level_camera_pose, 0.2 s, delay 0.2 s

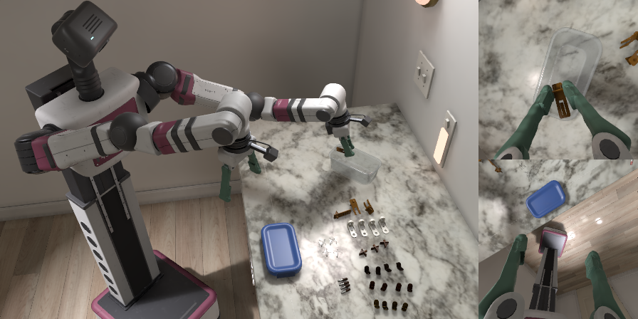R -50 799 800, 0 100 0, -63 0 -77, 100. L 284 1021 1146, 31 95 -5, -16 0 -99, 17. Camera 1104, -4 67 74, 100 7 0
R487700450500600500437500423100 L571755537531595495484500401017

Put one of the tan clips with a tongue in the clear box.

R488700450 L571766537530595495484500401011
